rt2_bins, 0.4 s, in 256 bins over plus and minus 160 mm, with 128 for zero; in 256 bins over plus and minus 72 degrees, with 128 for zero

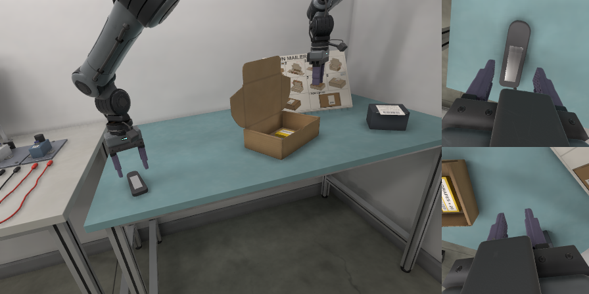R 261 -287 182, 0 0 -100, 17 -99 0, 32. L 441 491 58, 0 0 -100, -23 -97 0, 66. Base. Camera -236 703 408, 69 -58 -43, -68 -73 -10

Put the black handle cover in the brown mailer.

0 128 128 128 128 128 128 168 128 130 100 128 128 127 76 128 128 128
